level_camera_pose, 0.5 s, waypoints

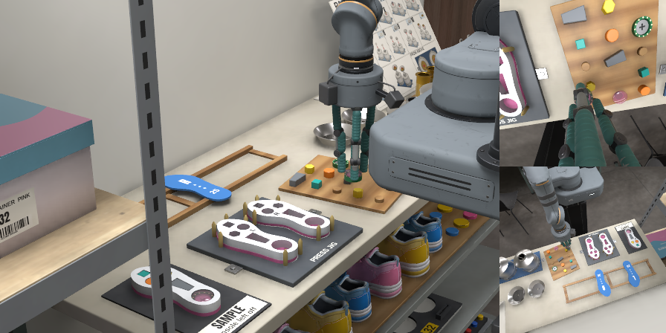R 186 662 1462, 1 100 0, 2 0 100, 32. Camera 740, -1 41 91, 100 2 0
R547666616501600500502500600032

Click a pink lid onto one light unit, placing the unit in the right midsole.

R537665601500600500558500581027
